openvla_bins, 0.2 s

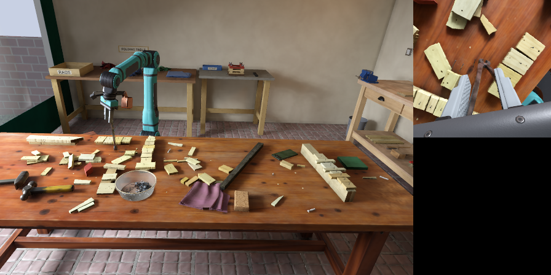R -553 -104 1462, -19 90 39, -72 -40 57, 36. Base. Camera 1543, 4 -90 -44

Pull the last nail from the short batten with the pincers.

130 128 128 126 178 155 83 128 128 128
